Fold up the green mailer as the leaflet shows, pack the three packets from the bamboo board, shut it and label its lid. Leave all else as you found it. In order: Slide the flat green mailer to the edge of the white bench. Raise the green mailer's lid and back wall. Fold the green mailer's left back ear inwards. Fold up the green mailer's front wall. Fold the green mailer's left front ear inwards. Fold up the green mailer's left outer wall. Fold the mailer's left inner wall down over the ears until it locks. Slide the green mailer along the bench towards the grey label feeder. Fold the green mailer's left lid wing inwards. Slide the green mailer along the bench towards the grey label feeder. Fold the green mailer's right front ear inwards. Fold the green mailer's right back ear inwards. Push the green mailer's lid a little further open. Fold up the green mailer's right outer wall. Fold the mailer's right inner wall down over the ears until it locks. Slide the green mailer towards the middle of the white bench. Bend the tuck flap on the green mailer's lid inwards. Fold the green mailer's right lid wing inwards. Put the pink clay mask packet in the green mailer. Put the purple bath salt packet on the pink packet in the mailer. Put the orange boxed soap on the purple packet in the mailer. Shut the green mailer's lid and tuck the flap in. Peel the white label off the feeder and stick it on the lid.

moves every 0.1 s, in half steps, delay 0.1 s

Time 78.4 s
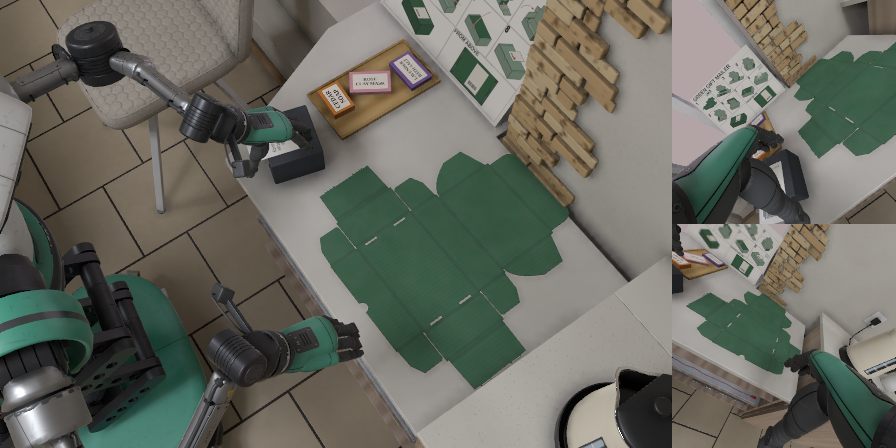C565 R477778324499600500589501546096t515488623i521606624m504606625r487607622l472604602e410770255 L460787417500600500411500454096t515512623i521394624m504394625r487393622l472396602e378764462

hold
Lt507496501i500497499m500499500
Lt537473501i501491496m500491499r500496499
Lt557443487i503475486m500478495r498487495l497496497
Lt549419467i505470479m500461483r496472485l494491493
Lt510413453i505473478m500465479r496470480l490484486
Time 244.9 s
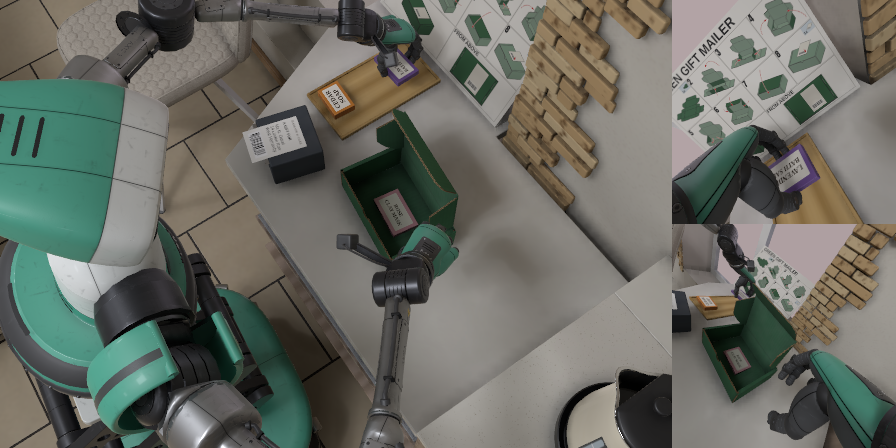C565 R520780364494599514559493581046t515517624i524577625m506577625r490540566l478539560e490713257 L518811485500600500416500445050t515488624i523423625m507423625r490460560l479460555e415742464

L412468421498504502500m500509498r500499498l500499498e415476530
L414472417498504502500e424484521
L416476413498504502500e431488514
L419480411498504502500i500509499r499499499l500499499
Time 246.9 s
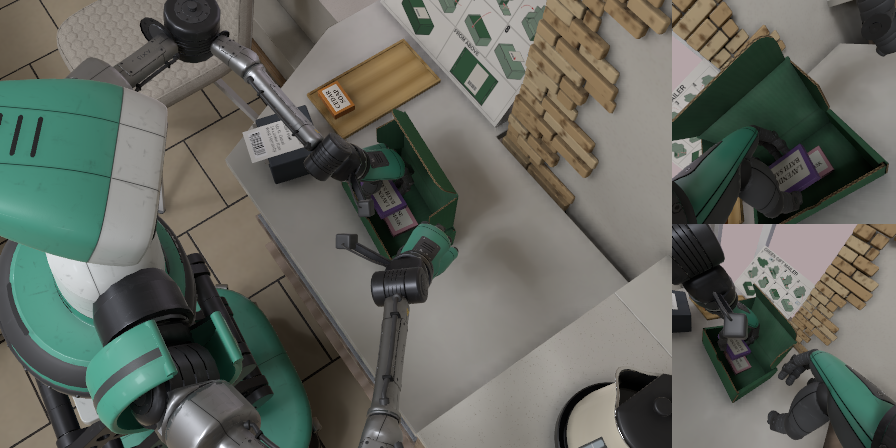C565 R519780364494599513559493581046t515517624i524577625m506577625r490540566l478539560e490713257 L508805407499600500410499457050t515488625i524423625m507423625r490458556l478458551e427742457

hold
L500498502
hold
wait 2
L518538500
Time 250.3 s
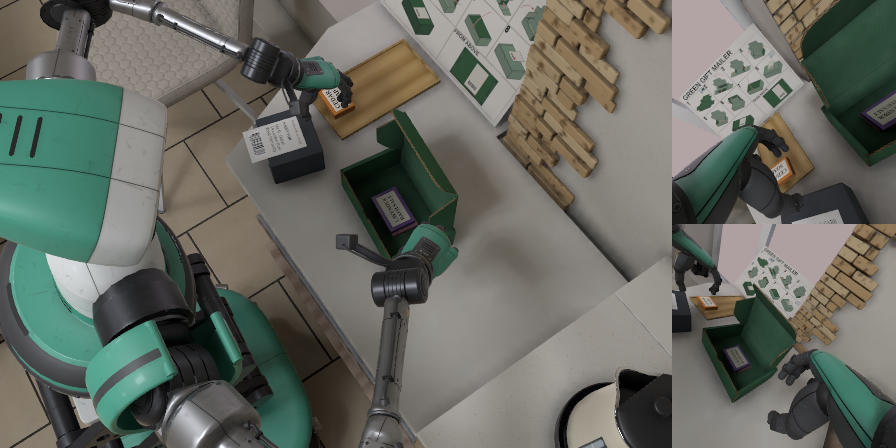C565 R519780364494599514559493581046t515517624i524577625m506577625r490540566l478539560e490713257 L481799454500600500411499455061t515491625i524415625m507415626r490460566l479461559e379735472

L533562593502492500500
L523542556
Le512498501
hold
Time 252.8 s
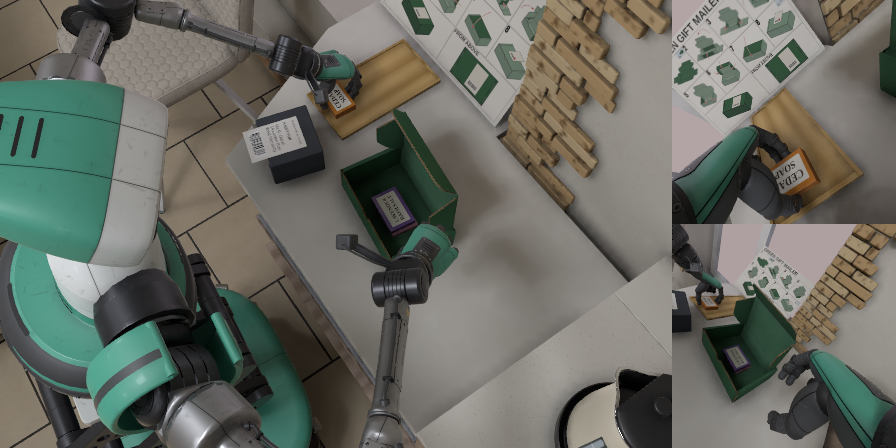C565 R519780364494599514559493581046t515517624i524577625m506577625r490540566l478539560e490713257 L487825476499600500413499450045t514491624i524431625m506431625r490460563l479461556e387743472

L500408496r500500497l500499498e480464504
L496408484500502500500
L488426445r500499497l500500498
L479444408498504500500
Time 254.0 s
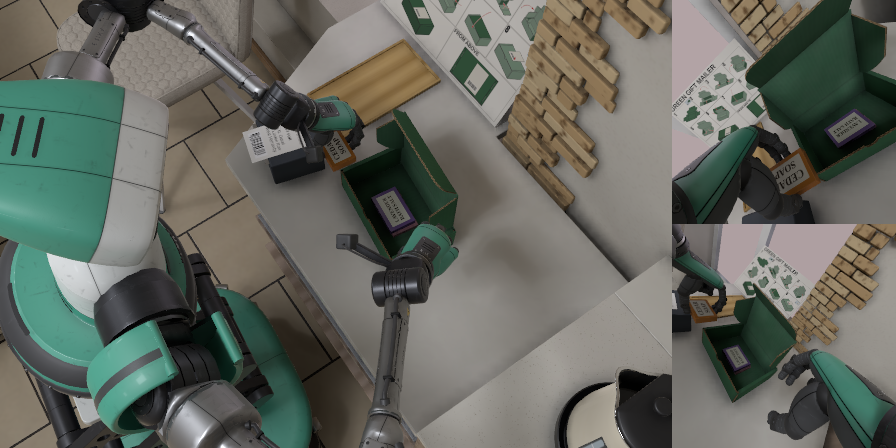C565 R520780364494599513559493581046t515517624i524577625m506577625r490540566l478539560e490713257 L489800427499600501410500455045t514491624i524431625m506431625r490458556l478459551e401737470

L583524418500504500500e608518445
L592524439e594518441
L561516467
L521504490
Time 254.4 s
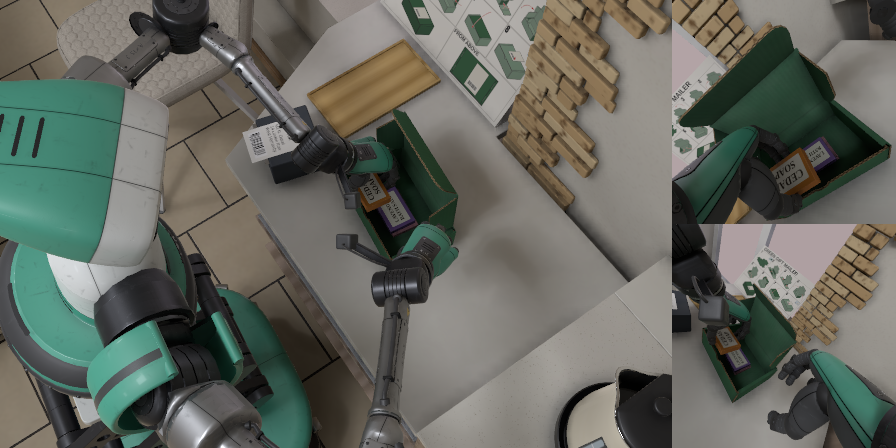C565 R520780364494599513559493581046t515517624i524577625m506577625r490540566l478539560e490713257 L505804408499600500409499458045t514491624i524431625m506431626r490457556l478458551e424741459

hold
Lt500481498m500509497
hold
hold
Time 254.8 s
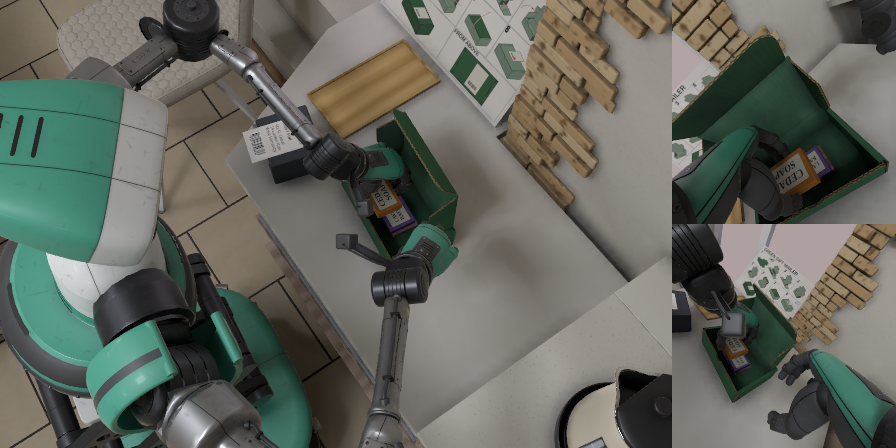C565 R519780364494599513559493581046t515517624i524577625m506577625r490540566l478539560e490713257 L508805407499600500409499458045t514491624i524431625m506431626r490457556l478458551e427741457

L520532500
L536564500
L526570499
L508554501t500485499i499507499m500507498e509522487
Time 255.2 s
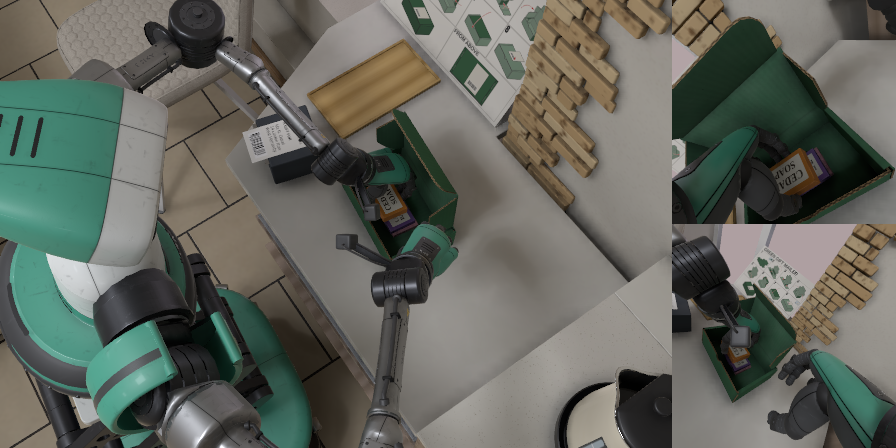C565 R519780364494599514559493581046t515517624i524577625m506577625r490540566l478539560e490713257 L512812407499600500409499458045t513491624i524431625m506431626r490457556l478458550e429745455

L500530500t500495500i500502499m500502499
Lt500501500i500499500m500499500
Lt500501500i500499500m500499500
Lt500502500i500498500m500498500
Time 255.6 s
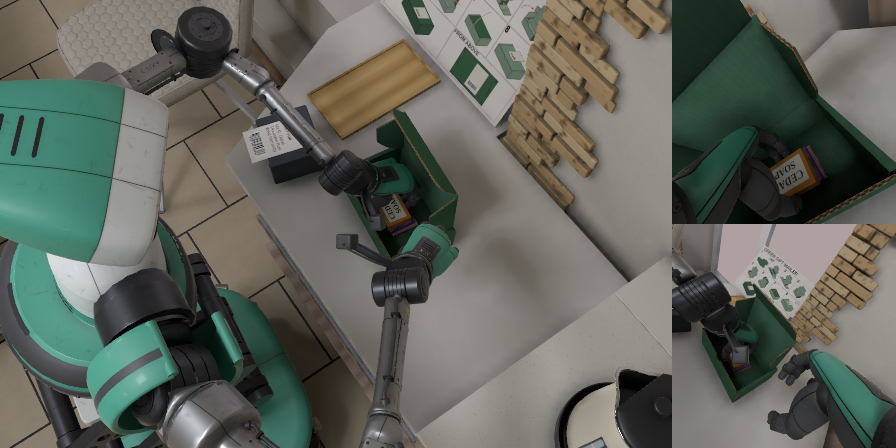C565 R519780364494599514559493581046t515517624i524577625m506577625r490540566l478539560e490713257 L513819407499600500409499458047t513492624i524431625m507430626r490457556l478458550e430748453

Lt500502500i500498500m500498500
Lt501505500i500493500m500493500r500501501l500501501
Lt501504500i500488500m500484499r500501502l501503503
Lt502500500i500489500m500483499r500502506l500501504
Lt501497500m500492499r500501504l500501503
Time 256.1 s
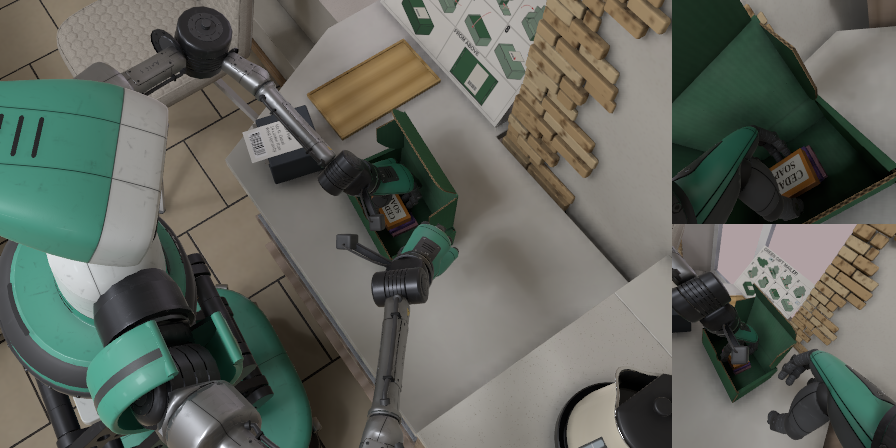C565 R519780364494599514559493581046t515517624i524577625m506577625r490540566l478539560e490713257 L513819407499600500409499458060t513497624i524423625m507422626r490458557l478459552e430748453

R500496500500502500500 L500492500t501495500m500501500r500501507l500501505
R506480495500506502500e497512494 L500458500t501495500r500501505l501501504
R511460493498510502500e495512489 L492424501t500496500i500503500r500501504l501500504
R513452494498512502500e497508494 L462420504502506498500t500492500i500505500m500506500
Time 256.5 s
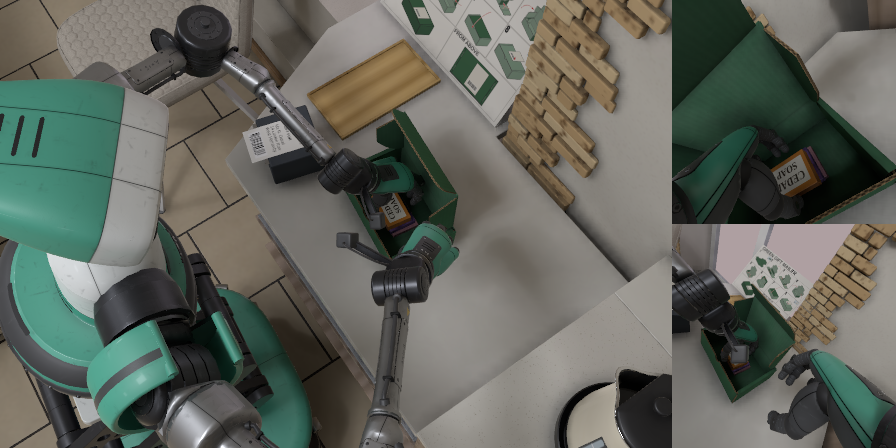C565 R520779364493599514560493579046t515517624i524577625m506577625r490540566l478539560e490714257 L513816407499600500409499458062t515493624i524416625m507415625r490460564l478461557e430746454

R514450500498514500500e502502504 L433436510501516494500t500489500i500505500m500510500
R515456510494516501500e510490513 L431466528502534486500t500495500i500505500m500505500
R516460520492518503500e517480528 L441490547501550478500t500496500i500505500m500505500
R510470535492514501500e523472544 L447500562503558473500t500501500i500501500m500501500
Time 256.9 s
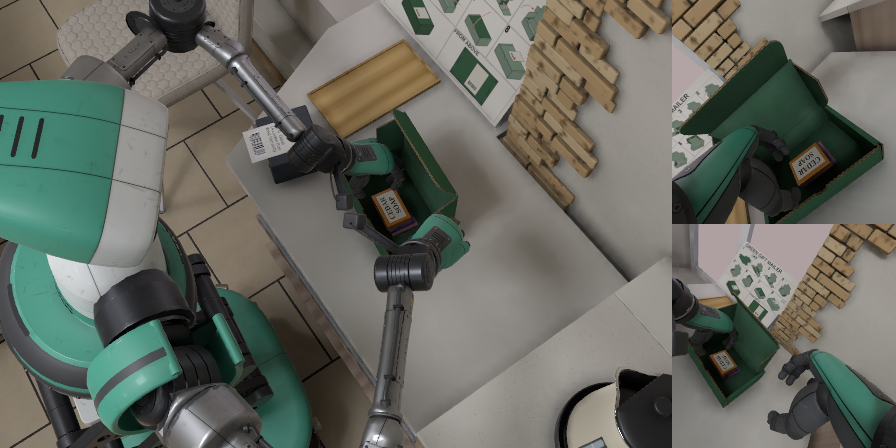C565 R523769363493599512568496573046t515517624i524577625m506577625r490540566l478539560e490714257 L503802410506600501405506470046t515483624i524422625m507423625r490460566l479461559e418740463

R503478544494510499500e522464554 L451502566503560473500t500495500i499502500m500503500r500500499l500500499
R499484546494508499500e521464556 L460504557497560474500t500499500i500501500m500501500r500499500l500501500
R495488547496508500500 L471504546491558475500t500497500i500503500m500502500
R496494537 L486502532490544479500t501491499i500506499m500505499r500500498l500500499
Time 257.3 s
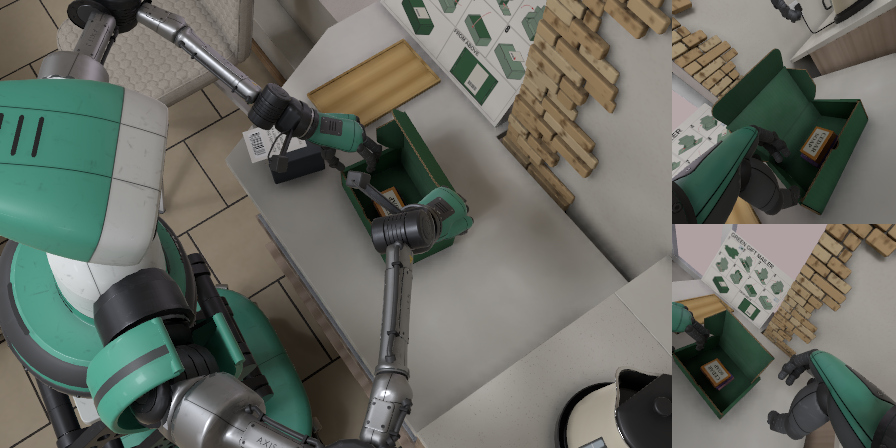C565 R524764372494600507575500567046t515517624i524577625m506577625r490540566l478539560e495707268 L493803422525597496404525513041t515481624i524425625m507426625r490460565l479461559e389738472

R497498523498502500500 L496504519490528485500t500499500i499500500m500499500r500500501l500500501
R498498516498502500500 L501504512493522489500t500502500i500498500m500498500r500500501l500500501
R498498516 L501502512495520491500
R498498516500502500500e505498509 L501500522495518491500e539434491
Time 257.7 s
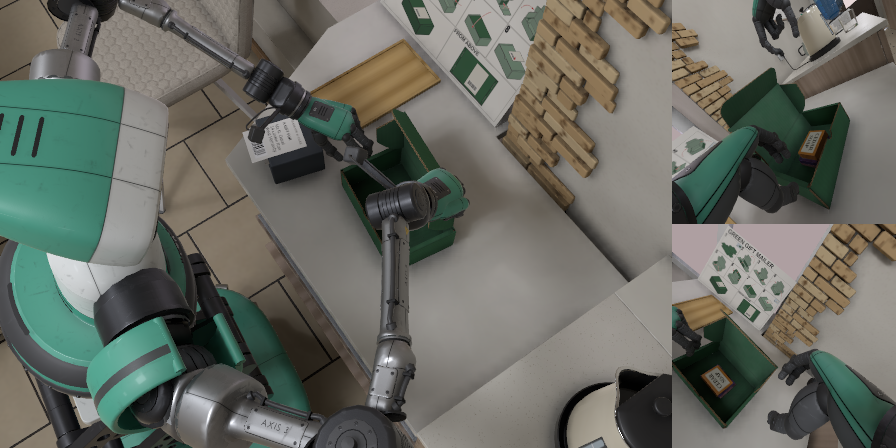C565 R524763378493600506576501565046t515517624i524577625m506577625r490540566l478539560e497704275 L492803426534592482414538535037t515479624i523427625m507426625r490460566l478461560e386730473

R496498521498502500500e503486526 L499504526495524489500e525474493
R492496535498504498500 L497514530490542483500e532506496
R491496547498504498500 L501518540486554480500e546534497
R490498551496504500500 L503522544485560478500e556558494
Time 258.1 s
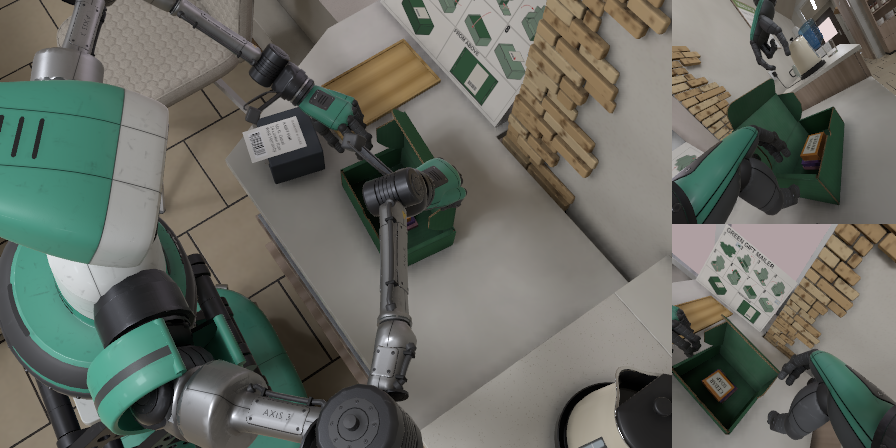C565 R523762383494600505578502563046t515517624i524577625m506577625r490540566l478539560e498701281 L492804431538587470428548549040t515481624i524425625m507425625r490459566l478461560e393723471

R493500543496504500500 L502520536488550481500e553566492
R497498523 L500510518493528489500
hold
hold
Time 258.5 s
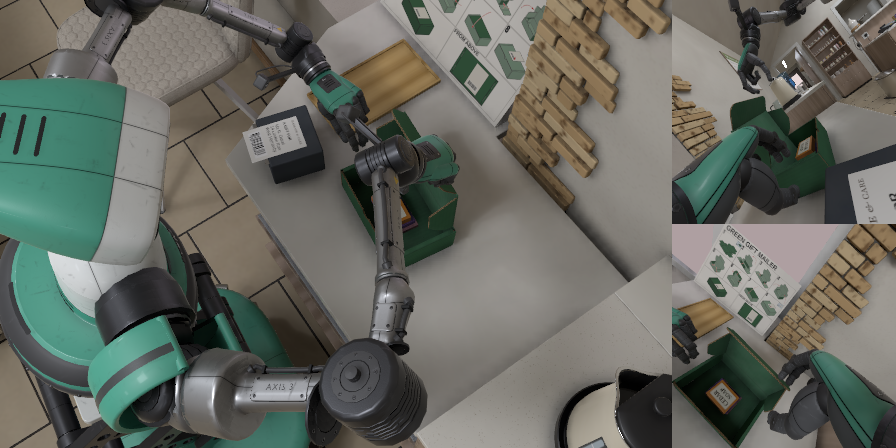C565 R521762392493600502579504561046t515517624i524577625m506577625r490540566l478539560e499699291 L493808438535579450454561565040t515481624i524425625m507425625r490459566l478461560e402733470

hold
hold
R519502542496502500500 L515516492
R536504584490504501500 L524530483500498500500e519532492
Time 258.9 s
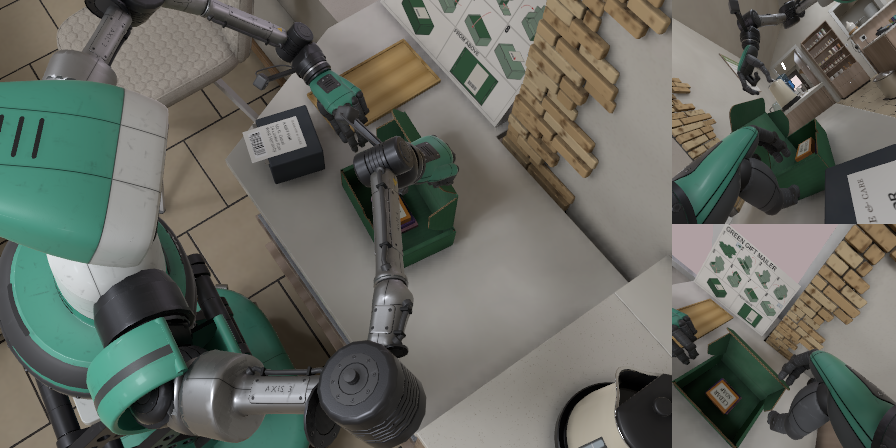C565 R521762392494600503579503561046t515517624i524577625m506577625r490540566l478539560e499699291 L492807438536579450455561565040t515481624i524425625m507425625r490459566l478461560e403733470

R536510607488502501500 L519534488e511536493
R527514610488502501500 L506528499e504528496
R512524605 L500526500e502524498
R499532593498502498500 L498522500e502522498
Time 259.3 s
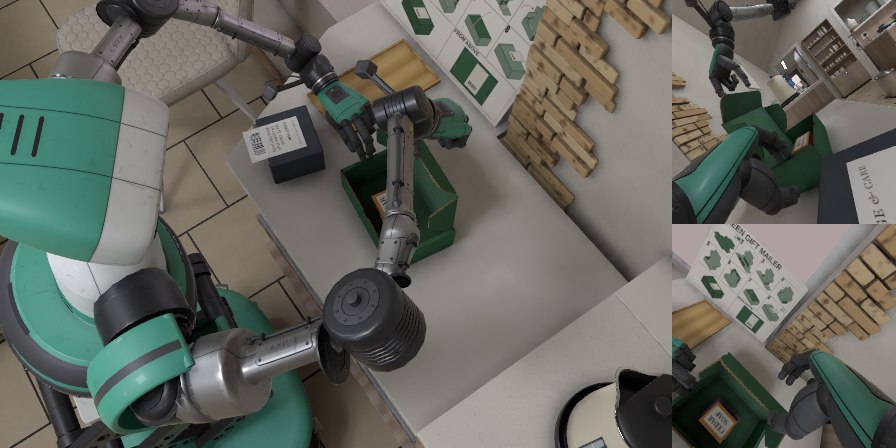C565 R528764412491599495580510559046t515517624i524577625m506577625r490540566l478539560e500700315 L496814435536579450454561565040t515481624i524425625m507425625r490459566l478461560e406740468

R480532555 L498520500i500501500
R467528514 Lm499504501
R463530490 Li500504500
R462532484 Lm499506502
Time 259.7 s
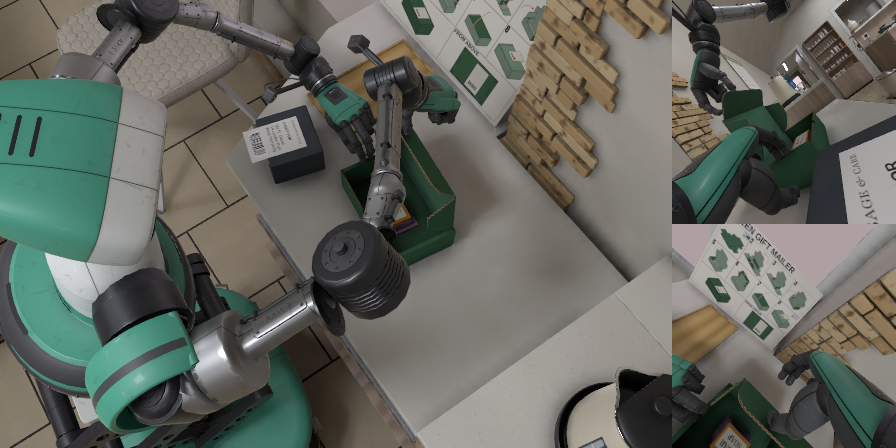C565 R524770424492599493581511558046t515517624i524577625m506577625r490540566l478539560e497705329 L496815436537578449455563564044t515481624i524423625m507422624r490459566l478461560e405742468

R466538484 Li500505500m499506502
R470546485498500502500t500499500 L500518498m499507501
R481556492493500511500e514534502 Li499505499
R492558497488500517500 Lm500507501
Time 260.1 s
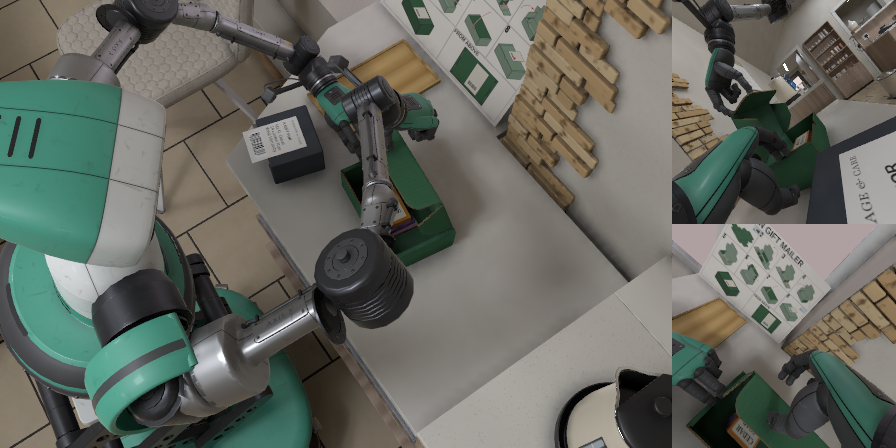C565 R516778420492599493581510558046t515516624i524577625m506577625r490540566l478539560e498705326 L496815436538577449456563563042t515481624i524424626m506423625r490459566l478461560e405742468

R500540500491500513500
Rt500502500 Lm500507501
R504506502 Li500505499m500508500
Rt501504500 Li500504500
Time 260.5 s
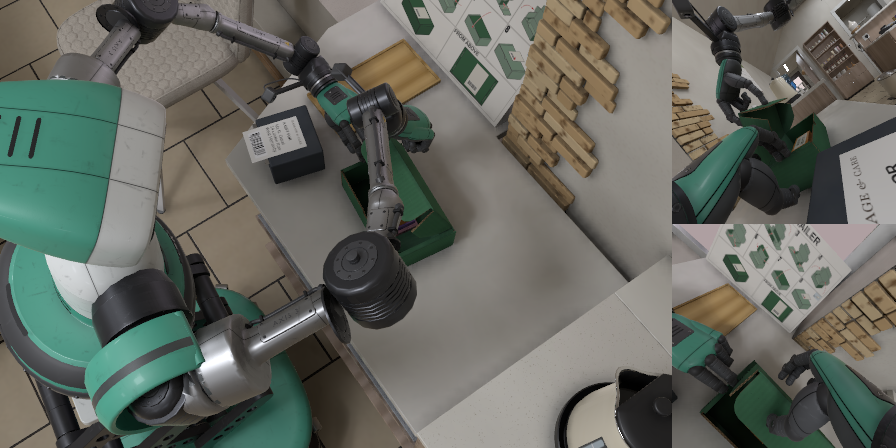C565 R514785420484598488579520557049t515513624i524577625m506577625r490540566l478539560e500711328 L496815436538577449456563563042t515481624i523425625m506424626r490459566l478461560e405742468

R502508498502500496500t501505500
R481520490512500481500 Lm499509500
R459536478526502463500t500506500
R453548473533500454500t500506500e501488488 Lm499509499
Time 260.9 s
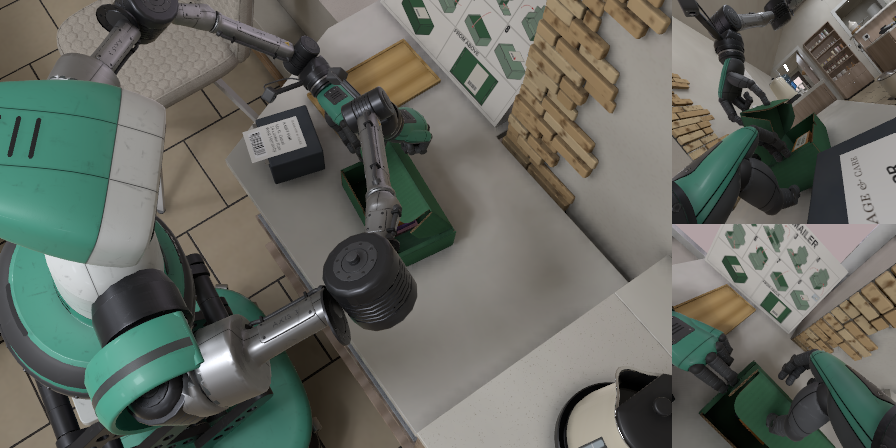C565 R512787419490599491581513558049t515514624i524577625m506577625r490540566l478539560e500710327 L496814436538577449456564563041t515481624i524426625m507424626r490459566l478461560e405743468

R457554477533498456500t500506500e510530497
R470554487528498465500t500506500e517558504
R483550494523500471500e517568506 Lm500509498
R494546499516500480500e509560511
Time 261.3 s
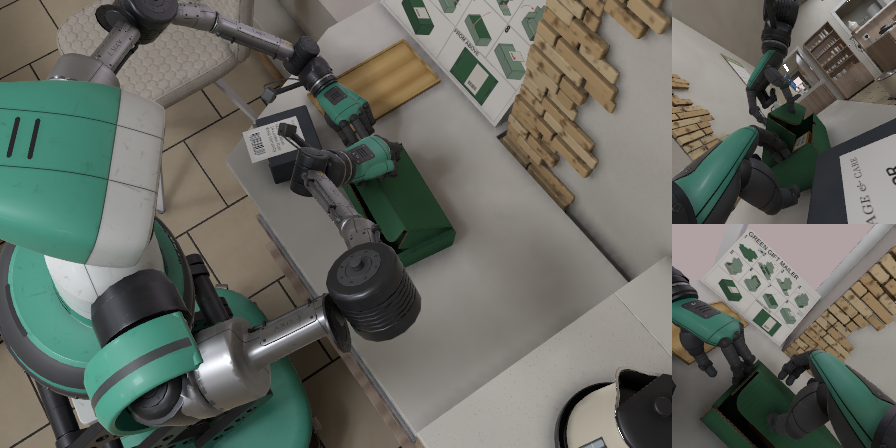C565 R504797415520597513579476556047t515515625i524577625m506577625r490540566l478539560e502713325 L496814435538577449456564563040t515481624i523427625m506425626r490459566l478461560e405742468

R498540502509500489500e507552507 Lm500509498
R500532502e506542501
R500526500500502500500t502507499e506534497 Li500502499
R502514500 Lm500510498
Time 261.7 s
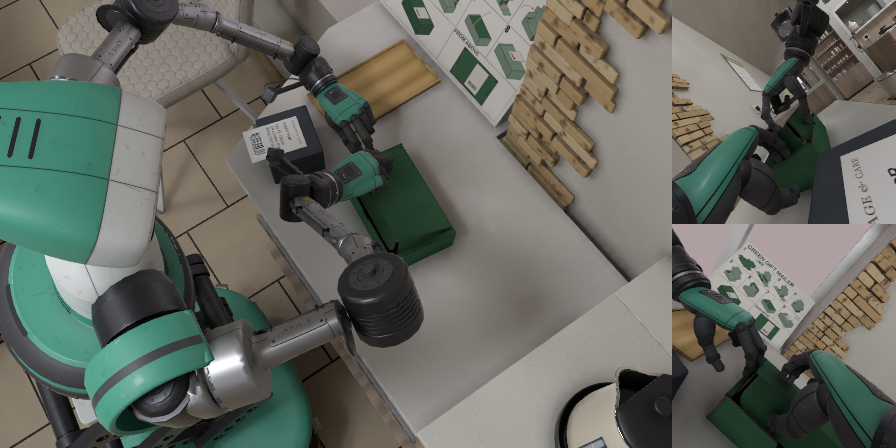C565 R502804414529594520576465554047t514515625i524577625m506577625r490540566l478539560e503724326 L496814435538577449456563563040t515481624i523427625m506425626r490459566l478461560e405743468

R506508501498500500500 Li500502500
Rt501508499 Li500501500
Rt500507499l500500499
R506506501498500502500t500506500i500498500 Li500501500
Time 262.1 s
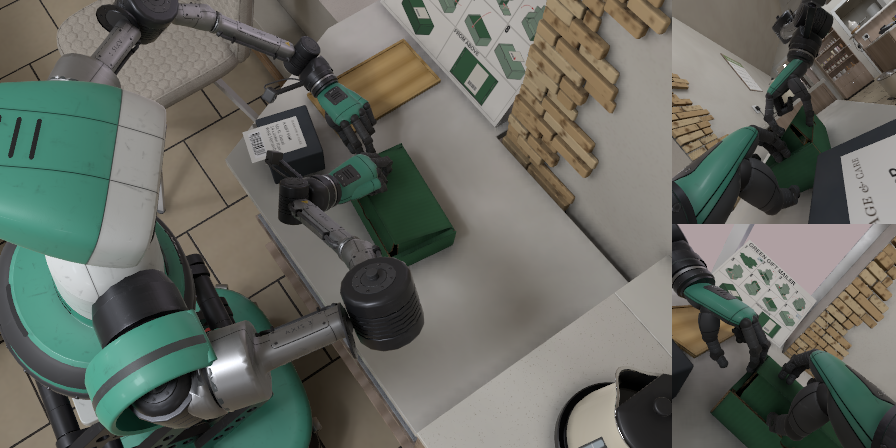C565 R501806414529594520576465554049t515515624i524578625m506578625r490540566l478539560e504726326 L496814435538577449456563563040t515481624i524426625m506425625r490459566l478461560e405743468

R504506496493500509500t500502500i500499500m500499500
R498508486488500517500t500499500i500501500m500501500l500500501
R498504480486500518500t500497500i500501500m500501500l500500501 Lm500511498
R497498478486500518500t500496500i500502500m500501500 Li500501501
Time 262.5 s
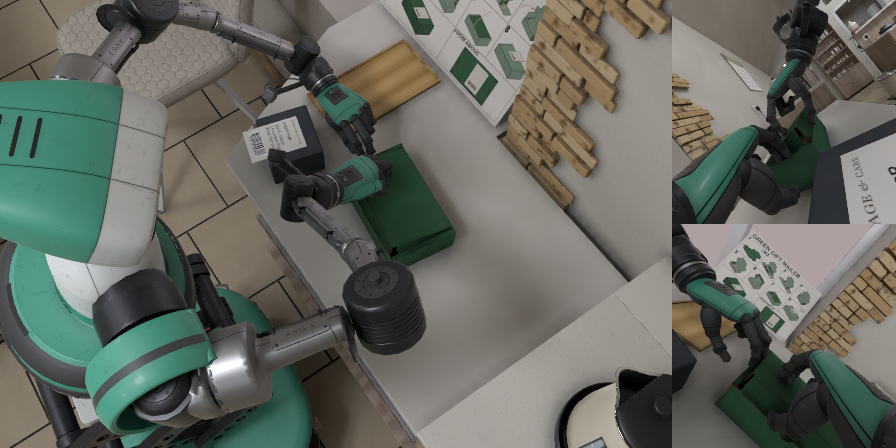C565 R500807411522597515578474556050t515515624i524579625m506581625r490540566l478539560e504725324 L496814435538577449456563563041t515481624i524426625m507424625r490459566l478461560e405743468

R503500488479500529500t500496500i500502500m500501500
R504510498470500540500t500496500i500503500m500502500
R504518504474500537500e497496508 Lm499512498
R502526504483500526500 Li500501500
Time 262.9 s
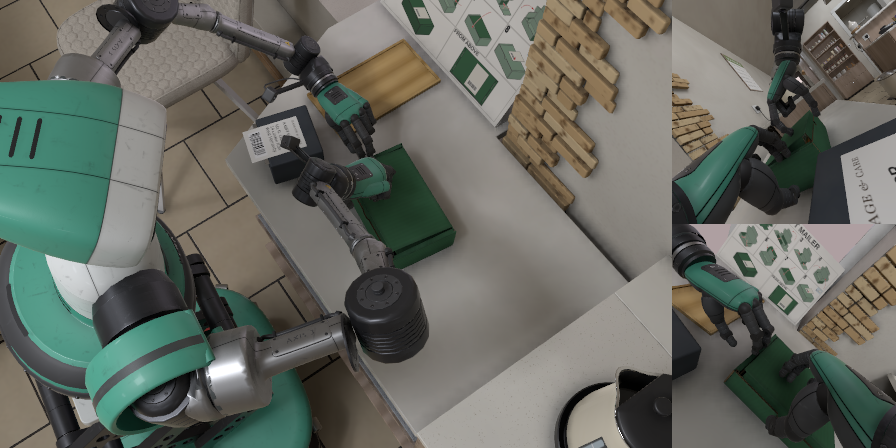C565 R499807409500600499581501558058t515510624i524583625m506583625r490540566l478539560e505723321 L496814436538577449456563563041t515481624i524426626m507424626r490459566l478461560e405743468

R502520504491500513500
R504506500t500503500i500497500m500497500l501500499 L500516500m499512497
R511488489500496498500t500504500m500499500 L498494502
R524466477503492494500t500509499i500495500m500496500r500500498l501500498 L497468508505498506500t500498500i500501500m500507499
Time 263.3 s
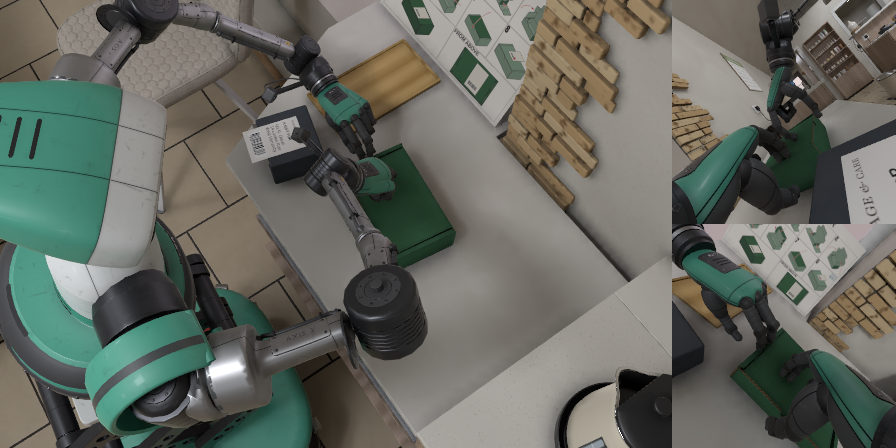C565 R499809408491599494580511559057t515511624i524582625m506583625r490540566l479539560e505723322 L496814435537578449455563564040t515481624i524426626m506426625r490459566l478461560e405742468

R539452453509486489500t501516498i499492500m500493499r500500497l500500497e509468424 L496436519503490506500t500496500m501496501
R546454426513478486500t501515498i499492500m500492499r500500497l501500497e508470392 L493422527505476506500t500496500m501492502
R553464415517470490500t500498501i500498501m500498501r500500502l500500502e502484363 L505430526505458507500t499500500i500502500m500499501
R559474419518464498500i501502500m500500501r500500502l500500502e490494360 L524446519505446509500t500496499i500504499m500505499r500500499l501499499
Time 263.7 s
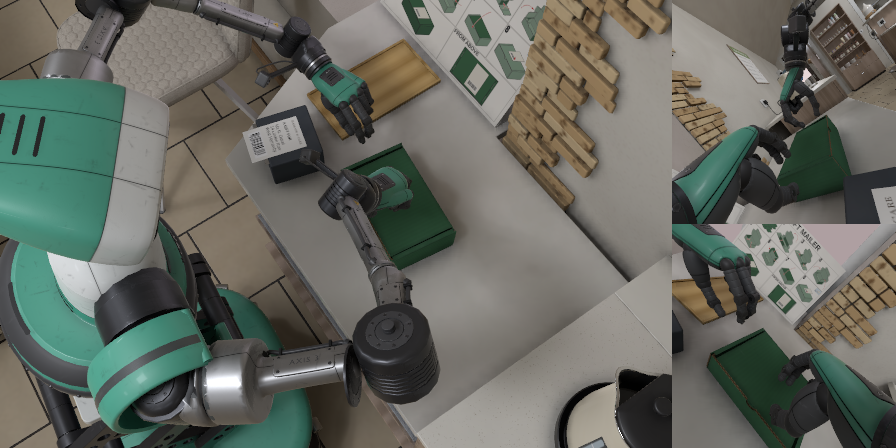C565 R508800397500600500572499569033t516526623i523574625m506575624r490540563l479539557e507718307 L496802441540581457445559559035t515478624i524427626m507428625r490459566l478461560e397734471

R571482433517460504500e482508375 L536462518507444511500t500499500i500503500m500502500r500501500e460480505
R579484451517460506500i500501500r500500501l500500501e481514404 L540466518507446511500t500495500i500503500m500501500
R574492463517464508500 L530480515505454509500t501492499i499504499m500502499r500500497l500500498
R568488480515470504500 L519484510503464506500t500497500i500504500m500504500r500499500l500501501
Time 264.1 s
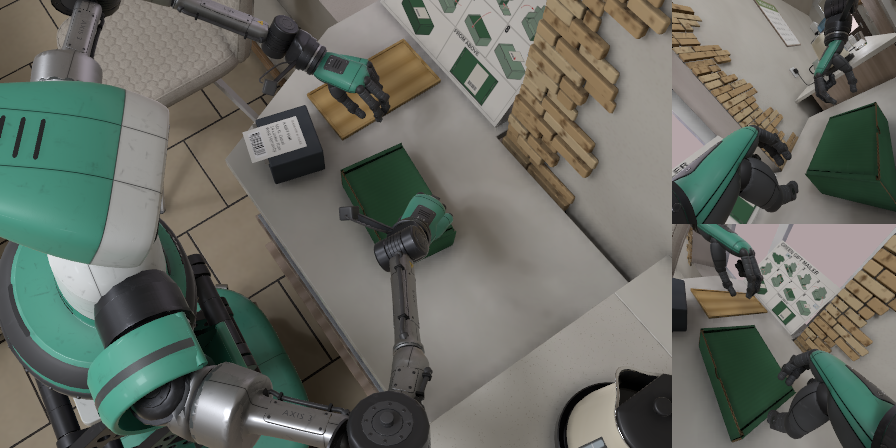C565 R523797384496599513550491586044t515517625i524576625m506576625r490540565l479539559e504719280 L503794445546586478421551534028t515475624i524431625m506431625r490460566l479460559e388729472

R563490489512476503500e498528484 L511490507502468504500i500502500m500501500l500501501
R557496489510478503500e502562484 L505494506502470504500t499503501i501498501m500499501r500500502
R539498489508484503500 L493494505498480498500t499500500i500501500m500501500
R515502494504492502500 L472504501493492495500t500493498i500504499m500504499r500500498l500499499
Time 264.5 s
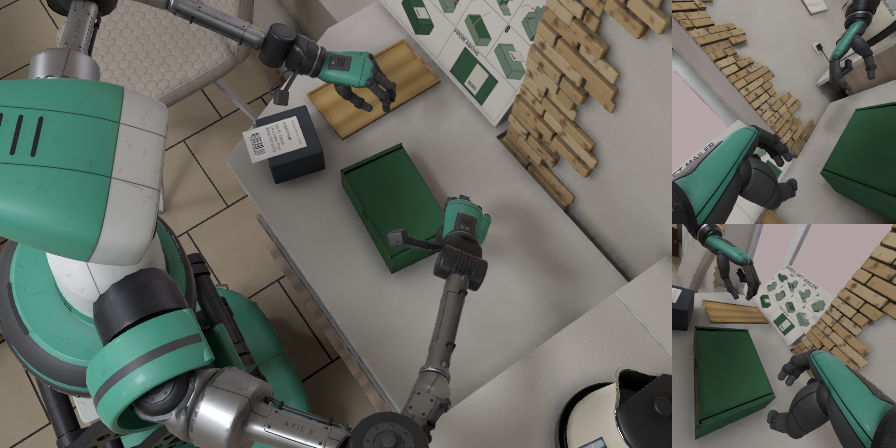C565 R536794381490597521534484592044t515517625i524576626m506576625r490540566l479539560e503725275 L505791447547588490414548516025t515473624i524433625m506433625r490460566l479461560e386729472

L460504503491498491500t501500500i500501500m500499500r499500500l500499500
R498498502 L458502503491500491500t501495499i500502499m500501499r500500499l500500499
L458502503491500491500t500504501i500498500m500499500r500500501l500500501
L460500501491502491500t500498500i500502500m500502500r500500499l501500500
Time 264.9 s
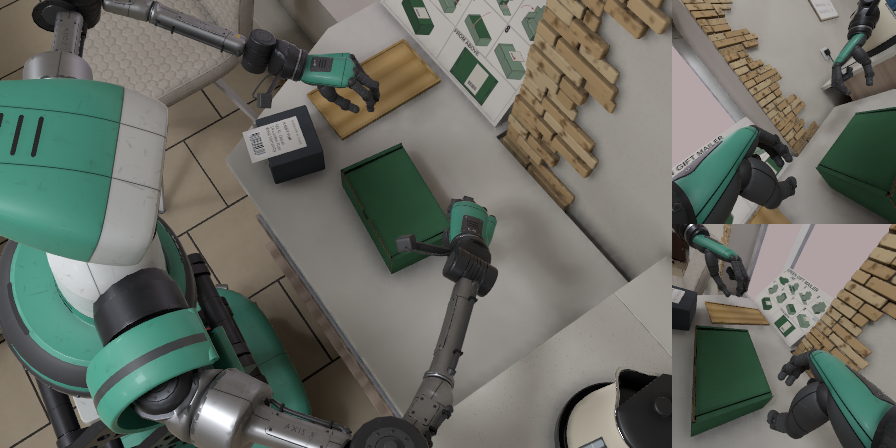C565 R537794381490597522533483593044t515517625i524576626m506576625r490540566l479539560e503728275 L497792447553584486417554510019t516469623i524436625m506435624r490460565l479461559e375736472

L462502500493502493500t500493498i499504499m500504499r500500497l500500498
L470502499t501489497i499506499m500506499l501500497
L473502497498500496500t499504501i500497501m500498501r500500502l500500501
L475502497r500500502l500500502
